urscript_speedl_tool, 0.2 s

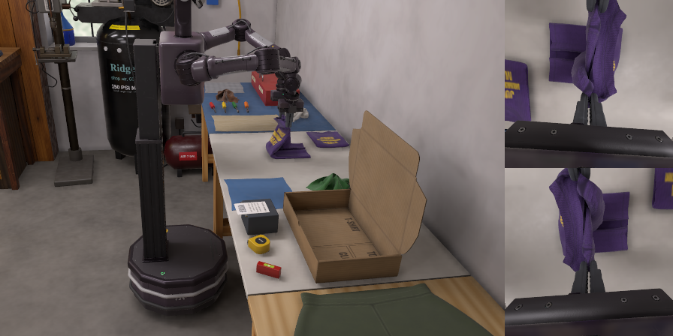R 198 729 1996, -2 99 10, 98 0 18, 3. L 174 730 2129, 2 99 -10, -99 0 -16, 3. Base. Camera 902, 2 43 90, 100 -4 0

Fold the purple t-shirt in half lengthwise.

speedl(in_tool([-0.008, 0.093, 0.070, 0.00, 0.00, 0.00]), a=5) # right
rq_move(251) # right
speedl(in_tool([-0.006, -0.096, 0.068, 0.00, 0.00, 0.00]), a=5) # left
rq_move(251) # left
set_base([0.000, 0.000, 0.00])
